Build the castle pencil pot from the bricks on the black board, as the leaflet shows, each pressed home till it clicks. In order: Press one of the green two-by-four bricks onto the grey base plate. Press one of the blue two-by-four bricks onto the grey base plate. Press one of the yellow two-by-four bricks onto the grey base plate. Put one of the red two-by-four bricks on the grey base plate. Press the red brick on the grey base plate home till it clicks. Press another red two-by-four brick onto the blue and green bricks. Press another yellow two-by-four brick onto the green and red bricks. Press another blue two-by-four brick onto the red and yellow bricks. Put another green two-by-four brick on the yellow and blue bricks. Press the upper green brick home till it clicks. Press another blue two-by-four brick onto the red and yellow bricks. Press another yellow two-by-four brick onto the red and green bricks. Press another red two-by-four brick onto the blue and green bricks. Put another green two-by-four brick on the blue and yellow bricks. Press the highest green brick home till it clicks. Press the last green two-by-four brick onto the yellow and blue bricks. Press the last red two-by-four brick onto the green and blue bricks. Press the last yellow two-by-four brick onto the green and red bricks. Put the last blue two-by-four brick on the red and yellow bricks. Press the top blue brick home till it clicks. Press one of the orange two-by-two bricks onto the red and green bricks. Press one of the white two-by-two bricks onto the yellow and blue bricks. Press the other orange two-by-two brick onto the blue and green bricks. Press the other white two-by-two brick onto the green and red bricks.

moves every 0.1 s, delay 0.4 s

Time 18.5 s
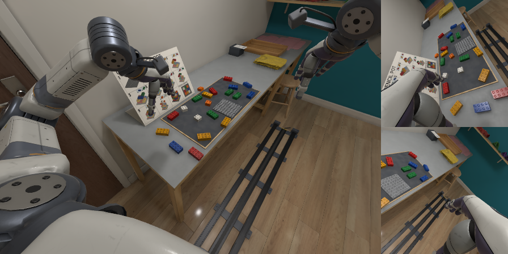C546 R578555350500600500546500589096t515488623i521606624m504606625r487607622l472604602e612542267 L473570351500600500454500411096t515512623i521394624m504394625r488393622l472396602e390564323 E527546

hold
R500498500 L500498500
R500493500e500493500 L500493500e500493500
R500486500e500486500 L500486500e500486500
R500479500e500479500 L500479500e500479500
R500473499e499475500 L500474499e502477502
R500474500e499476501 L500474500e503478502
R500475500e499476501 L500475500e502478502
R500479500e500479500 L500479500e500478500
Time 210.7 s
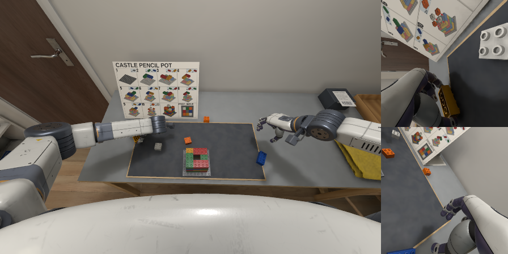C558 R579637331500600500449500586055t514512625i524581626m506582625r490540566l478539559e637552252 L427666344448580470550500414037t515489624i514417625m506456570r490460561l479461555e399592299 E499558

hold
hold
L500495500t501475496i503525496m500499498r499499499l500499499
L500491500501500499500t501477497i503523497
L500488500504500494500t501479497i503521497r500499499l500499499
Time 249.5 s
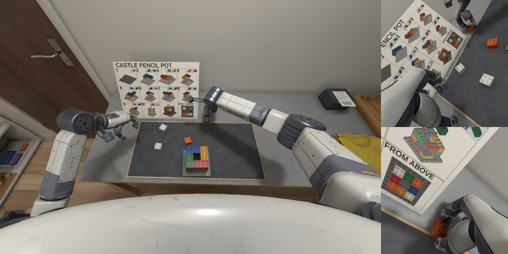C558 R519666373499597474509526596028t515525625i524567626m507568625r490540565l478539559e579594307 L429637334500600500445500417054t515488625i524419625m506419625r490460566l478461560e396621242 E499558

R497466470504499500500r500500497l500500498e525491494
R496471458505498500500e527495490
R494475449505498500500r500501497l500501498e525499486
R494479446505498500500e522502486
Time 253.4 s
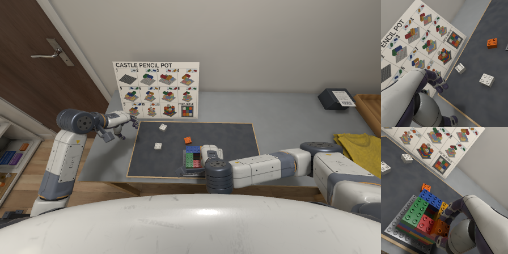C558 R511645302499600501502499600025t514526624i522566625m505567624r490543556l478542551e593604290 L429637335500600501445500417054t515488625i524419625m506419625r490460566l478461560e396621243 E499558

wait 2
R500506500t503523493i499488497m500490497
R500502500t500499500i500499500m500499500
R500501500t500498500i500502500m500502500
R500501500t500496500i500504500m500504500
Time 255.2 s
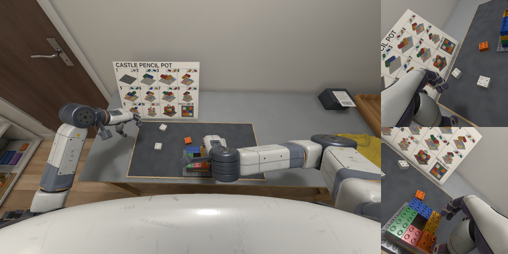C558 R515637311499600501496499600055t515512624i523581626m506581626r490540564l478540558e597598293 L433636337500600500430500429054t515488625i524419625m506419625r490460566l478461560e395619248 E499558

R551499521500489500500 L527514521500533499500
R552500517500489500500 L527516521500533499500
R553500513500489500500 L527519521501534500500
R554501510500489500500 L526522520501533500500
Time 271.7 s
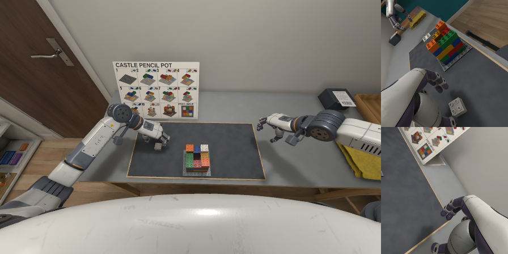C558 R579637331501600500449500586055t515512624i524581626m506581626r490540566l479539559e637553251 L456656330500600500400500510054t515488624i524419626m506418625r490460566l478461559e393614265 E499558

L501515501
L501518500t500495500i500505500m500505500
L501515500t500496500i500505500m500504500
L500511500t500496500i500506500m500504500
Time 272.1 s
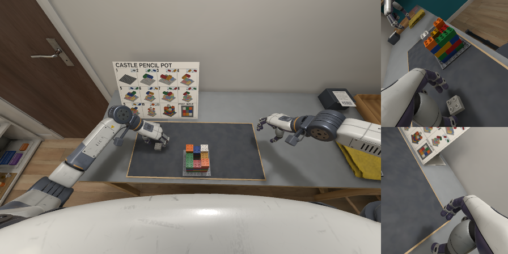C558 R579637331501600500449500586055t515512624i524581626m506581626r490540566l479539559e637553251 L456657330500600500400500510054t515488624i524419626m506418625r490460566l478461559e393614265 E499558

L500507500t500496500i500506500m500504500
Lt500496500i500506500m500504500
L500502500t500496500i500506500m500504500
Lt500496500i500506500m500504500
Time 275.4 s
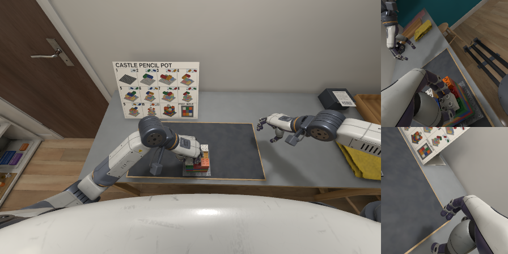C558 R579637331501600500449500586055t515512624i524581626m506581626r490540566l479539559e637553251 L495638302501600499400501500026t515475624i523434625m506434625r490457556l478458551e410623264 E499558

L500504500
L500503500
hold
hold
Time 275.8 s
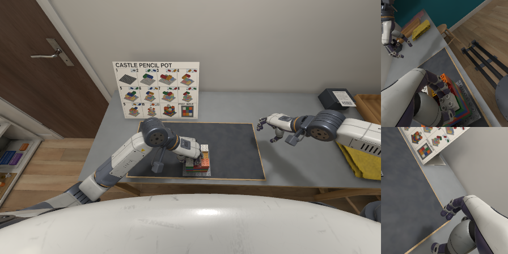C558 R579637331501600500449500586055t515512624i524581626m506581626r490540566l479539559e637553251 L496643302501600495400501501026t515475624i523434625m506434625r490457556l478458551e410624263 E499558

hold
L500501499
L500501498
hold
L500502499
hold
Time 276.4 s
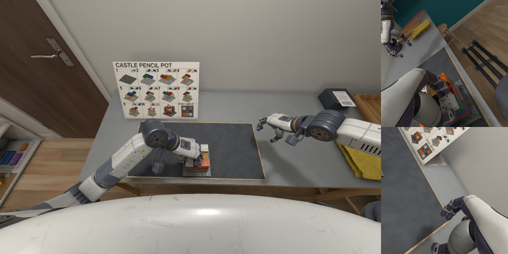C558 R579637331501600500449500586055t515512624i524581626m506581626r490540566l479539559e637553251 L496643302502600496400502501026t515475624i523434625m506434625r490457556l478458551e410624262 E499558

hold
hold
L500505500t503467487i498517494m500517492
L500508500t504460482i498521492m500520490
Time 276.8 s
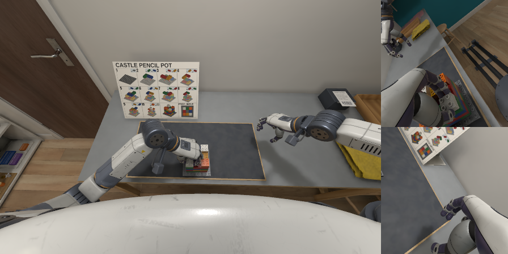C558 R579637331501600500449500586055t515512624i524581626m506581626r490540566l479539559e637553251 L496644302502600496400502501026t515475624i523434625m506434625r490457556l478458551e410624262 E499558

L500510499t504459482m499520490
L500511499
L500510499
L500510499t505458481m499519492
hold
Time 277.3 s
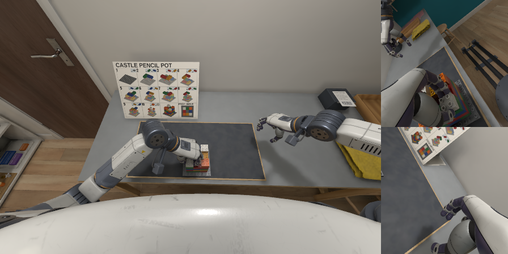C558 R579637331501600500449500586055t515512624i524581626m506581626r490540566l479539559e637553251 L496644302502600496400502501025t515475624i524435625m507435624r490457556l478458551e410624262 E499558

hold
hold
hold
hold
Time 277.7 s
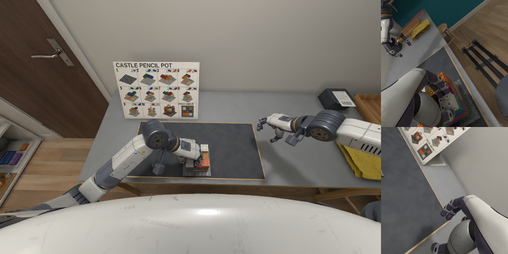C558 R579637331501600500449500586055t515512624i524581626m506581626r490540566l479539559e637553252 L496645302502600496400502501025t515475624i525435625m505435624r490457556l478458551e410624262 E499558

L500506500t502477493i498510497m501510496
L500501500t501500500i500501500m500501500
L500500500t500502500i500498500m499498500
Lt500503500i501496500m499496500
L499500499t500509500i500489500m500489500r500501502l500501501
L499497500t500514499i500485500m501485500r501504503l501502505
L498488501500499500500t500509500i499489500m501490500r500501505l500501503
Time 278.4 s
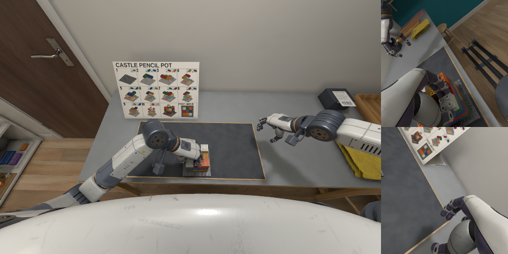C558 R579637331501600500449500586055t515512624i524581626m506581626r490540566l479539559e637553251 L496644302501600496400501501028t515477624i524434625m505434625r490457556l478458551e410624262 E499558

L494479504500496500500t500503500r500501503l501501505
L478477511500489500500t500499501m501499501r500499505l501501504
L460482519500481501500
L447488525501477501500r500499503l500500502
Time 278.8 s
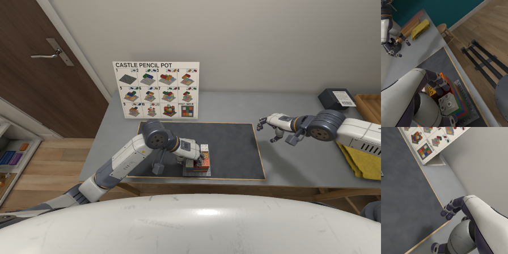C558 R579637331501600500449500586055t515512624i524581626m506581626r490540566l479539559e637553251 L496644302501600496400501501052t515488624i525421625m505421625r490460558l478460554e410624262 E499558

L444492527501477501500r500500502l500500501
L442495528501477502500
L443497528501477502500r500501501
L444498527501478502500r500501501
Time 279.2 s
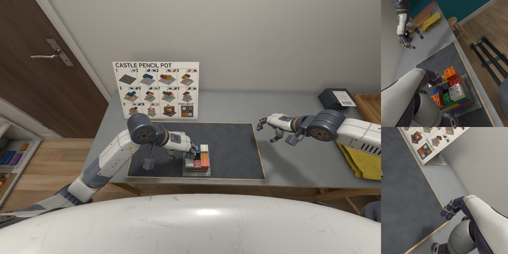C558 R579637331500600500449500586055t515512624i523581626m506581626r490540566l479539559e636553251 L485636307502600496401501484055t515489625i524419625m506419626r490459564l479461558e405622261 E499558

L443499527501478501500
L442500528501477501500
L443502528501477501500e494498483
L448503526501478501500e514512486
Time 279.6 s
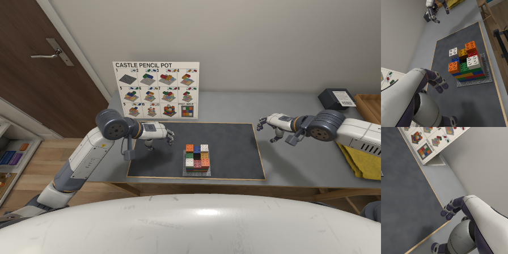C558 R579637331500600500449500586055t515512624i523581626m506581626r490540566l479539559e637553251 L464634317501600498411500455055t515488625i524419625m506419626r490459565l479461559e393617254 E499558

L454506523501480501500e523518488
L466508516501484501500e519514492
L476509511501488501500e514510495
L488506505500493501500e510507497
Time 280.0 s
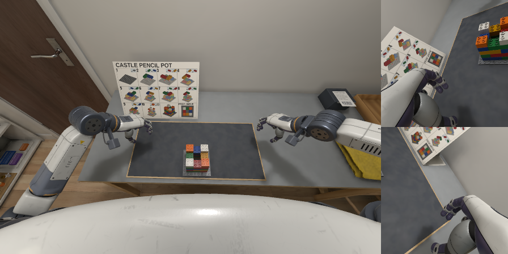C558 R579637331501600500449500586055t515512624i524581626m506581626r490540566l479539559e637553251 L442634328501600499428500430055t515488625i524419625m506419626r490460566l479461559e386613247 E499558

hold
hold
hold
hold
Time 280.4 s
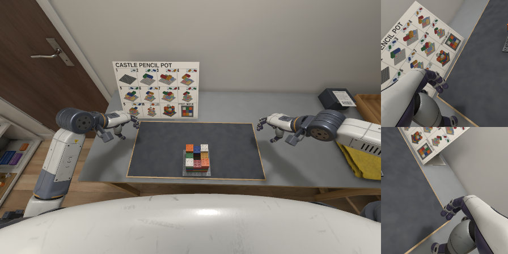C558 R579637331501600500449500586055t515512624i524581626m506581626r490540566l479539559e637553251 L429637334501600500444500417055t515488625i524419625m506419626r490460566l479461559e393619243 E499558

hold
hold
hold
hold
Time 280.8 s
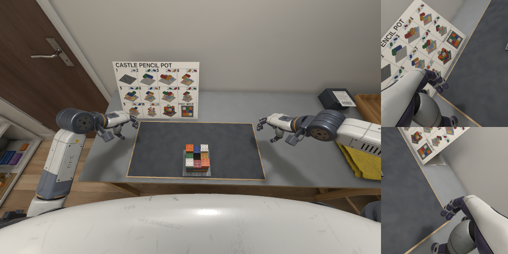C558 R579637331501600500449500586055t515512624i524581626m506581626r490540566l479539559e637553251 L429637334500600500445500417055t515488625i524419625m506419626r490460566l479461559e394620243 E499558

hold
hold
hold
hold
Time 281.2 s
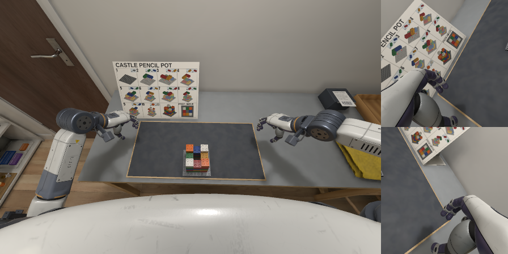C558 R579637331501600500449500586055t515512624i524581626m506581626r490540566l479539559e637553251 L429637334500600500445500417055t515488625i524419625m506419626r490460566l479461559e395620243 E499558

hold
hold
hold
hold
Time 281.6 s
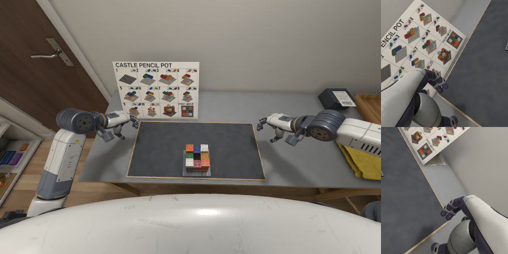C558 R579637331501600500449500586055t515512624i524581626m506581626r490540566l479539559e637553251 L429637334500600500445500417055t515488625i524419625m506419626r490460566l479461559e395620243 E499558

done
